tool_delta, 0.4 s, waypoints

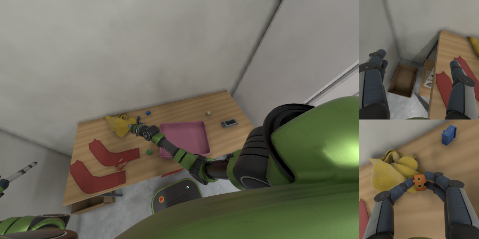R -312 755 447, -36 68 64, 93 32 19, 19, tips 0 -18 144, 12 18 146, -12 18 146. L -802 637 107, -32 61 73, 88 -8 46, 126, tips 0 75 145, 12 -74 147, -12 -74 147. Base. Camera 821, 0 84 55, 100 0 0

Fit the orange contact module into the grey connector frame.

R554607410508548561485t500510496i500490497m500490497 L500500500500500500500
